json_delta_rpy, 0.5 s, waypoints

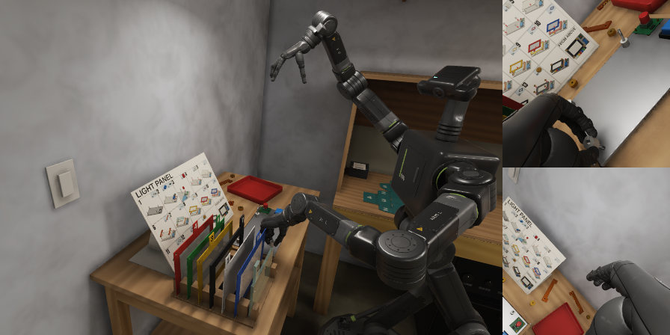R 519 -161 574, 0 0 -100, 100 0 0, 96, tips 15 -12 123, 21 106 124, 4 106 125, -13 107 122, -28 104 102. L 519 130 49, 2 0 -100, -86 50 -2, 9, tips 15 -34 124, 24 -58 125, 6 -58 125, -10 -43 56, -22 -42 51. Base. Camera 531 960 656, 9 -92 -37, -99 -12 6

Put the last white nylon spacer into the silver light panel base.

{"right": {"position": {"x": -0.3, "y": -0.1, "z": 0.1}, "rotation": {"roll": 0.1, "pitch": 0.0, "yaw": 0.0}}, "left": {"position": {"x": -0.4, "y": -0.2, "z": -13.4}, "grip": 0.00, "thumb": {"thumb_x": 0.9, "thumb_y": -9.9, "thumb_z": -2.8}, "index": {"index_x": -1.0, "index_y": 4.8, "index_z": -1.7}, "middle": {"middle_x": -0.2, "middle_y": 4.9, "middle_z": -2.0}, "ring": {"ring_x": -0.1, "ring_y": -0.3, "ring_z": -0.1}, "little": {"little_x": 0.4, "little_y": 0.0, "little_z": -0.1}}, "base": {"forward": 0.1, "left": 0.0, "turn_left": 0.0}}
